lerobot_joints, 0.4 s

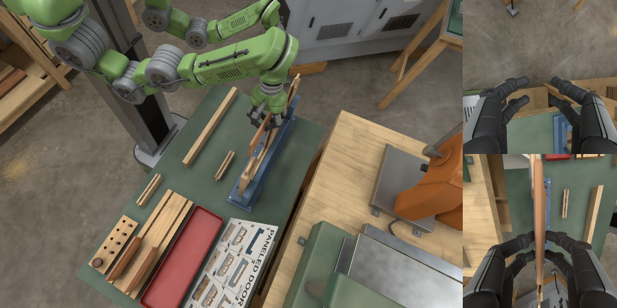R joints -11 45 69 8 102 165 -65, 626 -99 361, 7 -2 -100, -100 0 -7, 9, tips 18 -12 145, 18 13 145, -18 12 146, -18 -12 145. L joints 21 -21 74 70 125 130 -73, 496 391 169, 26 25 -94, 97 -7 25, 34, tips 19 25 146, 18 -25 146, -18 -26 147, -18 25 147. Torso joints 673. Base. Camera 712 -497 972, -19 38 -91, 88 47 1
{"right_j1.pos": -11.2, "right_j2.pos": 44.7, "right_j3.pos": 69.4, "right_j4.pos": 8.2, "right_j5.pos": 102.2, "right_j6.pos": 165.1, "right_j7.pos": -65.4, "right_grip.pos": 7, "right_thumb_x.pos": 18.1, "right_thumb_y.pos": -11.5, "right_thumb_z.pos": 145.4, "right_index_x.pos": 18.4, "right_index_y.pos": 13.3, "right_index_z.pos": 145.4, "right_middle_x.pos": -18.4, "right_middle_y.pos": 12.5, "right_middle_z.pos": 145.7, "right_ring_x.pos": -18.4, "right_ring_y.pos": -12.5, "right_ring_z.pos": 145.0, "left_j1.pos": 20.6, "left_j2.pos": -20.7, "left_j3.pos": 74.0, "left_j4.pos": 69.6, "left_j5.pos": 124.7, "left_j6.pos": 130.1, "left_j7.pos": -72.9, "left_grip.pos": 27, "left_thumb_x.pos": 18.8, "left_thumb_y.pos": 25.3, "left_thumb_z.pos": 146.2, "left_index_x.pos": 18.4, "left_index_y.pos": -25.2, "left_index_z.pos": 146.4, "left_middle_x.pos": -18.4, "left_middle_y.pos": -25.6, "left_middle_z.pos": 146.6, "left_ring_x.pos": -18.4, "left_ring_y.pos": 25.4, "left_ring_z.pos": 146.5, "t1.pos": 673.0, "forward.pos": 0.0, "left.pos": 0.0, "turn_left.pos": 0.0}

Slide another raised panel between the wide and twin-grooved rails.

{"right_j1.pos": -12.4, "right_j2.pos": 47.3, "right_j3.pos": 61.1, "right_j4.pos": 13.9, "right_j5.pos": 104.6, "right_j6.pos": 163.0, "right_j7.pos": -63.4, "right_grip.pos": 0, "right_thumb_x.pos": 18.1, "right_thumb_y.pos": 20.4, "right_thumb_z.pos": 124.9, "right_index_x.pos": 18.4, "right_index_y.pos": -31.0, "right_index_z.pos": 112.9, "right_middle_x.pos": -18.4, "right_middle_y.pos": -33.4, "right_middle_z.pos": 111.2, "right_ring_x.pos": -18.4, "right_ring_y.pos": 31.1, "right_ring_z.pos": 112.9, "left_j1.pos": 20.6, "left_j2.pos": -20.7, "left_j3.pos": 74.0, "left_j4.pos": 69.6, "left_j5.pos": 124.7, "left_j6.pos": 130.2, "left_j7.pos": -73.0, "left_grip.pos": 27, "left_thumb_x.pos": 18.7, "left_thumb_y.pos": 24.9, "left_thumb_z.pos": 146.3, "left_index_x.pos": 18.4, "left_index_y.pos": -24.8, "left_index_z.pos": 146.0, "left_middle_x.pos": -18.4, "left_middle_y.pos": -25.2, "left_middle_z.pos": 146.3, "left_ring_x.pos": -18.4, "left_ring_y.pos": 25.5, "left_ring_z.pos": 146.5, "t1.pos": 673.1, "forward.pos": 0.2, "left.pos": 0.0, "turn_left.pos": 0.0}
